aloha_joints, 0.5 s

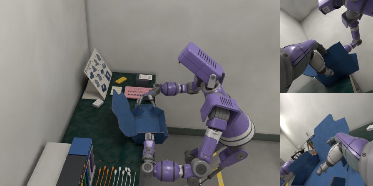R joints 34 43 -9 96 128 -51 -14, 478 -158 909, -13 96 -24, 95 18 24, 96, tips 15 -13 123, 21 106 124, 4 106 125, -13 107 122. L joints 43 38 -10 77 137 -90 -92, 436 177 884, 1 -88 -47, -1 47 -88, 70, tips 15 -5 124, 21 -89 126, 4 -90 125, -12 -90 122. Torso joints 394. Base. Camera 479 1323 2065, 3 -82 -58, -100 -6 4
[0.751, 0.655, -0.171, 1.344, 2.398, -1.566, -1.612, 0.73, 0.015, -0.005, 0.124, 0.021, -0.089, 0.126, 0.004, -0.090, 0.125, -0.012, -0.090, 0.122, 0.587, 0.750, -0.164, 1.673, 2.227, -0.891, -0.247, 1.00, 0.015, -0.013, 0.123, 0.021, 0.106, 0.124, 0.004, 0.106, 0.125, -0.013, 0.107, 0.122, 0.394, 0.000, 0.000, 0.000]

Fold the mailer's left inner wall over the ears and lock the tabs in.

[0.751, 0.656, -0.171, 1.344, 2.398, -1.565, -1.611, 0.73, 0.015, -0.005, 0.124, 0.021, -0.089, 0.126, 0.004, -0.090, 0.126, -0.012, -0.090, 0.122, 0.632, 0.788, -0.221, 1.588, 2.250, -0.957, -0.188, 1.00, 0.015, -0.013, 0.123, 0.021, 0.105, 0.124, 0.004, 0.107, 0.125, -0.013, 0.107, 0.122, 0.394, 0.000, 0.000, 0.000]
